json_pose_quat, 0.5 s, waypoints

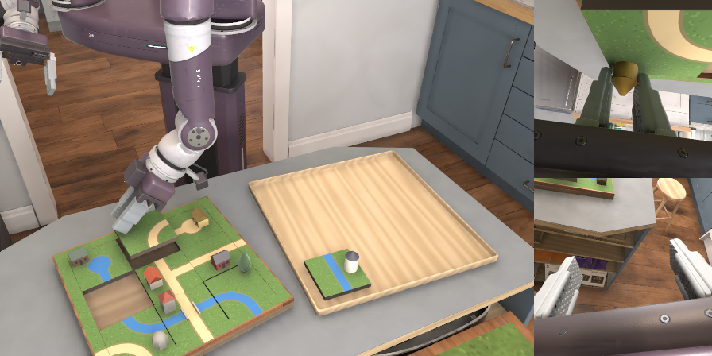R 288 -177 210, 70 51 -50, 71 -56 43, 94. L 467 154 84, 42 -53 -74, 78 62 0, 25. Base. Camera 993 633 688, -74 -28 -61, -35 94 0
{"right": {"position": [0.288, -0.177, 0.210], "rotation": [0.026, -0.727, -0.470, -0.500], "gripper": 0.094}, "left": {"position": [0.467, 0.154, 0.084], "rotation": [0.326, 0.405, 0.840, -0.156], "gripper": 0.025}, "base": [0.000, 0.000, 0.000]}

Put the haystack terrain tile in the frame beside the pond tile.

{"right": {"rotation": [0.025, -0.726, -0.470, -0.501]}, "left": {"position": [0.467, 0.154, 0.076], "rotation": [0.325, 0.404, 0.841, -0.155], "gripper": 0.000}}
